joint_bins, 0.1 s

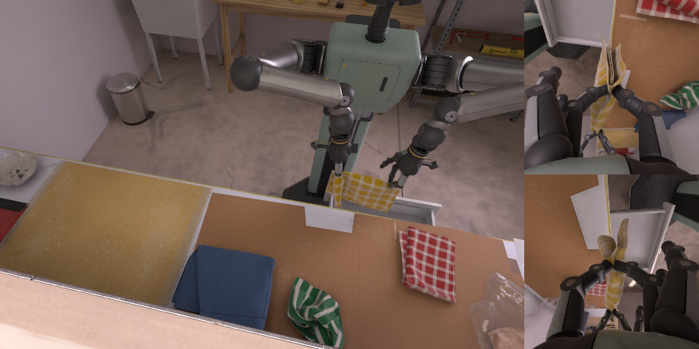R joints 112 27 -100 132 -70 8 16, 383 -35 1059, 7 16 -99, -100 -1 -7, 0, tips 0 -8 143, 23 77 145, 0 9 142, -23 78 145. L joints 127 47 -119 139 -60 10 5, 395 149 1062, 10 -19 -98, 99 8 8, 0, tips 0 9 144, 23 -77 145, 0 -9 146, -23 -77 145. Torso joints 786. Base. Camera 1144 -155 1979, -60 -12 -79, -21 98 1

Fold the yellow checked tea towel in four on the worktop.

127 126 130 133 128 125 143 0 128 128 128 128 128 128 128 128 128 128 128 128 128 128 127 127 127 130 119 0 128 128 128 128 128 128 128 128 128 128 128 128 128 128 128 128
